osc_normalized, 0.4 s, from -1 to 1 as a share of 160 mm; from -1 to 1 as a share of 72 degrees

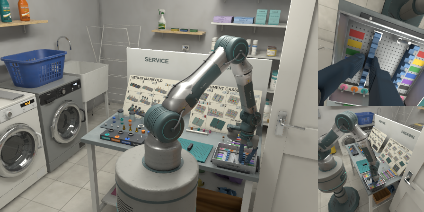R 506 -80 17, -1 3 -100, -49 87 3, 16. Base. Camera -596 -723 786, 59 71 -37, 77 -63 2

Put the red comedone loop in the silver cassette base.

[0.003, 0.015, 0.143, 0.000, 0.001, 0.007, 0.64, 0.000, 0.000, 0.000]
